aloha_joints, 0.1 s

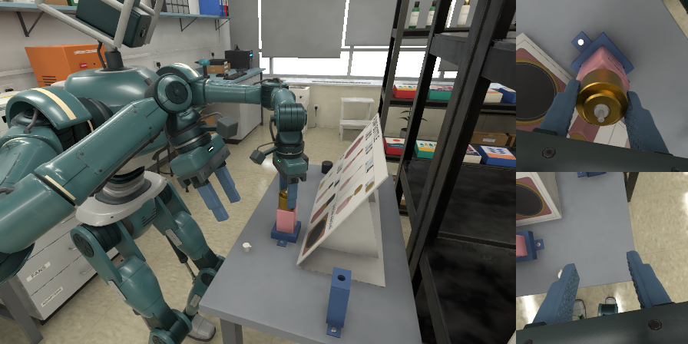R joints 78 50 -58 126 -106 103 61, 434 -187 216, 41 4 -91, 11 -99 1, 51. L joints 88 16 -87 84 -92 93 -75, 484 26 114, 0 0 -100, -61 80 0, 45. Torso joints 392. Base. Camera 654 -551 499, -35 81 -46, 92 39 -3
[1.537, 0.283, -1.510, 1.467, -1.604, 1.615, -1.309, 0.41, 1.368, 0.873, -1.010, 2.196, -1.843, 1.801, 1.070, 0.46, 0.392, 0.000, 0.000, 0.000]

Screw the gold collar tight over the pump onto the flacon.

[1.541, 0.281, -1.518, 1.466, -1.607, 1.609, -1.787, 0.33, 1.368, 0.872, -1.010, 2.194, -1.843, 1.801, 1.069, 0.46, 0.392, 0.000, 0.000, 0.000]
